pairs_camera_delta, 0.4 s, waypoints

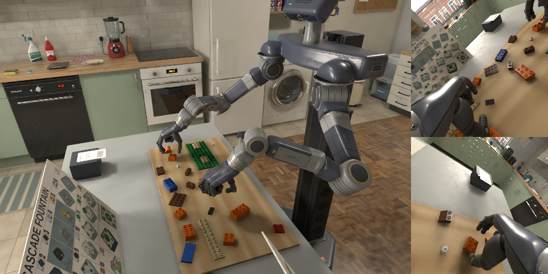R -152 59 1253, 3 88 48, -99 -2 12, 54, tips 15 12 124, 24 82 125, 6 82 125, -10 40 66, -21 39 60. L 41 189 940, 4 86 51, 100 -5 1, 32, tips 16 -14 108, 16 -79 109, 6 -44 74, -10 -40 66, -21 -39 60. Base. Camera 699, -3 -88 -47

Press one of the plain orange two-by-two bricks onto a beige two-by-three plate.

R: position x=+0 y=+0 z=+0 grip=+1 thumb thumb_x=+0 thumb_y=+0 thumb_z=+0 index index_x=+0 index_y=+0 index_z=+0 middle middle_x=+0 middle_y=+0 middle_z=+0 ring ring_x=+0 ring_y=+1 ring_z=+0 little little_x=+0 little_y=+0 little_z=+0 | L: position x=+26 y=+52 z=-124 rotation rx=-2.0 ry=+4.5 rz=+2.3 grip=+1 thumb thumb_x=+0 thumb_y=+0 thumb_z=+0 index index_x=+0 index_y=+0 index_z=+0 middle middle_x=+0 middle_y=+0 middle_z=+0 ring ring_x=+0 ring_y=+0 ring_z=+0 little little_x=+0 little_y=+0 little_z=+0 | base forward=+0 left=+0 turn_left=+0.0
